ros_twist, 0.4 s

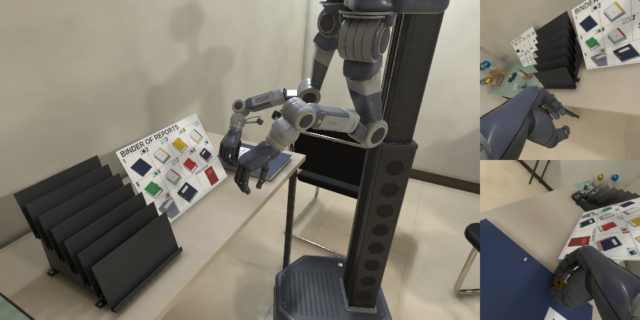R 456 -205 46, 0 1 -100, 33 94 1, 21, tips 15 27 124, 21 64 125, 4 62 126, -13 62 122, -28 64 109. L 342 301 241, 0 0 -100, -97 -26 0, 20, tips 15 -29 124, 21 -64 126, 4 -64 125, -12 -65 122, -28 -67 109. Base. Camera 296 1095 739, 9 -88 -47, -100 -10 -1

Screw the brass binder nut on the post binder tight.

right_twist: {linear: {x: 0.002, y: 0.002, z: -0.001}, angular: {x: -0.01, y: 0.00, z: -0.91}}
right_gripper: {position: 0.002}
right_thumb: {thumb_x: 0.004, thumb_y: 0.038, thumb_z: -0.011}
right_index: {index_x: -0.001, index_y: -0.021, index_z: -0.006}
right_middle: {middle_x: 0.000, middle_y: -0.013, middle_z: -0.002}
right_ring: {ring_x: 0.000, ring_y: 0.000, ring_z: 0.000}
right_little: {little_x: 0.002, little_y: -0.002, little_z: 0.000}
left_twist: {linear: {x: 0.000, y: -0.001, z: 0.000}, angular: {x: 0.00, y: 0.00, z: 0.00}}
left_gripper: {position: 0.019}
left_thumb: {thumb_x: 0.000, thumb_y: 0.000, thumb_z: 0.000}
left_index: {index_x: 0.000, index_y: 0.000, index_z: 0.000}
left_middle: {middle_x: 0.000, middle_y: 0.000, middle_z: 0.000}
left_ring: {ring_x: 0.000, ring_y: 0.000, ring_z: 0.000}
left_little: {little_x: 0.000, little_y: 0.000, little_z: 0.000}
cmd_vel: {linear: {x: 0.000, y: 0.000}, angular: {z: 0.000}}
